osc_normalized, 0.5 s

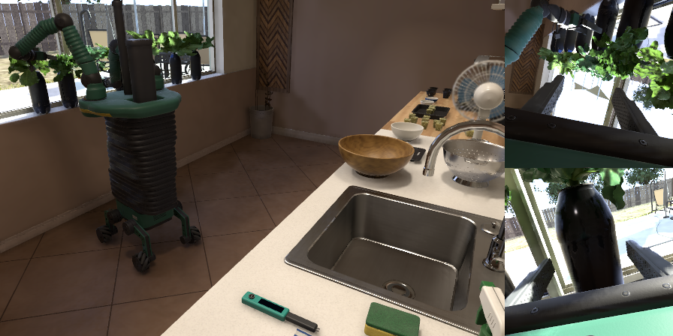R 756 -174 103, 100 1 0, 1 -100 0, 110. L 468 253 316, 56 -80 -21, 82 57 0, 74. Base. Camera -2017 1167 588, 62 -68 -39, -74 -67 1

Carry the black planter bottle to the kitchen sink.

[0.308, 0.011, -0.029, 0.000, 0.000, 0.000, -1.00, 0.000, 0.000, 0.000, 0.000, 0.000, 0.000, -0.35, 0.000, 0.000, 0.000]
